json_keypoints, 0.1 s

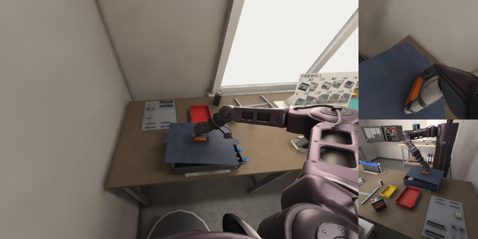R 441 -190 129, 0 -1 -100, 26 97 -1, 46, tips 12 -1 105, 13 76 106, 5 38 53, -8 35 47, -18 35 43. Base. Head -12 48. Camera 129 -20 657, 65 -14 -74, -21 -98 0
{"arm": {"points": [441.2, -189.3, 248.7, 432.5, -221.8, 128.9, 449.5, -158.2, 128.6], "thumb": [12.2, -1.4, 105.4], "index": [12.6, 76.2, 106.0], "middle": [5.3, 37.9, 53.1], "ring": [-8.1, 35.3, 47.2], "little": [-18.4, 35.2, 42.7]}, "base": [0.0, 0.0, 0.000], "head": [-0.211, 0.837]}

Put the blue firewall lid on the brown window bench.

{"arm": {"points": [444.0, -154.4, 256.0, 432.9, -177.9, 136.2, 453.9, -131.9, 135.9], "thumb": [12.6, 15.9, 106.7], "index": [13.7, 56.0, 105.3], "ring": [-8.2, 35.0, 47.5], "little": [-18.1, 35.2, 42.6]}, "base": [0.1, -0.2, 0.000]}
